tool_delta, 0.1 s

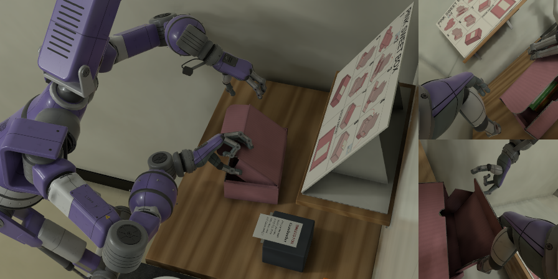R 42 1322 1162, 90 40 -16, 40 -65 65, 61, tips 14 8 124, 23 84 125, 6 83 125, -10 41 64. L 58 1280 1374, 30 95 3, -89 27 36, 73, tips 15 -3 124, 24 -91 125, 6 -91 125, -10 -40 66. Base. Camera 2304, -3 73 68, 100 4 0

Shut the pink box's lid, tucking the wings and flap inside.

R500500500500500500498t501501500i500499500m500499500r500500499 L500500496485506491501t500500500i500500500m500500500r500500500 B500500500
